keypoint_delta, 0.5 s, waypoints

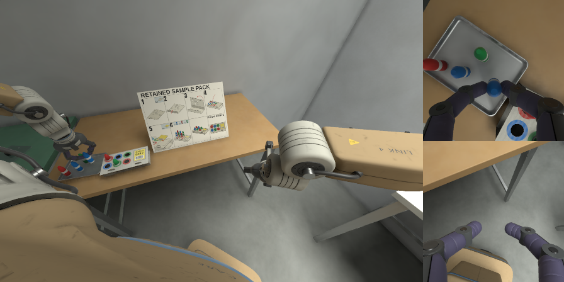R 173 445 281, 10 84 53, 99 -1 -17, 28, tips 0 -23 146, 0 22 146. L -554 484 393, -26 94 22, 65 0 76, 13, tips 0 16 145, 0 -14 146. Base. Camera 571, 0 71 70, 100 0 0

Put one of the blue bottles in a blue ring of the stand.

R500500500496500500505500499t500500500i500500500 L560425519487501484506501500t500490496i500515494 B499499499
